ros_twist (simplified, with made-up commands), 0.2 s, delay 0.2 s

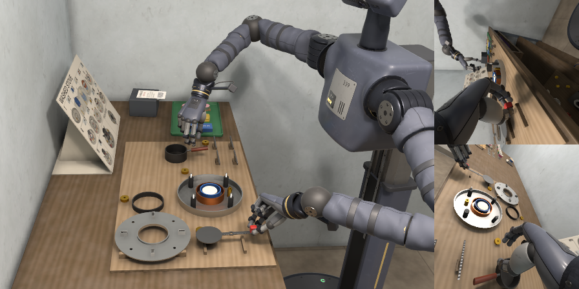R 486 -228 971, 0 0 -100, 62 78 0, 35, tips 15 22 124, 23 72 125, 6 71 125, -10 40 66, -21 39 60. L 408 189 917, 63 -9 -77, 14 99 0, 9, tips 15 -36 124, 24 -60 125, 6 -60 125, -10 -41 57, -22 -41 52. Base. Camera 798 1145 1732, -24 -84 -48, -97 24 5

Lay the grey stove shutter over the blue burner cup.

right_twist: {linear: {x: 0.000, y: 0.000, z: 0.000}, angular: {x: 0.00, y: 0.00, z: 0.00}}
right_gripper: {position: 0.034}
right_thumb: {thumb_x: 0.000, thumb_y: 0.000, thumb_z: 0.000}
right_index: {index_x: 0.000, index_y: 0.000, index_z: 0.000}
right_middle: {middle_x: 0.000, middle_y: 0.000, middle_z: 0.000}
right_ring: {ring_x: 0.000, ring_y: 0.000, ring_z: 0.000}
right_little: {little_x: 0.000, little_y: 0.000, little_z: 0.000}
left_twist: {linear: {x: -0.050, y: -0.202, z: 0.053}, angular: {x: -0.01, y: -0.02, z: 0.00}}
left_gripper: {position: 0.000}
left_thumb: {thumb_x: 0.000, thumb_y: 0.000, thumb_z: 0.000}
left_index: {index_x: 0.000, index_y: 0.000, index_z: 0.000}
left_middle: {middle_x: 0.000, middle_y: 0.000, middle_z: 0.000}
left_ring: {ring_x: 0.000, ring_y: 0.000, ring_z: 0.000}
left_little: {little_x: 0.000, little_y: 0.000, little_z: 0.000}
cmd_vel: {linear: {x: 0.000, y: 0.000}, angular: {z: 0.00}}
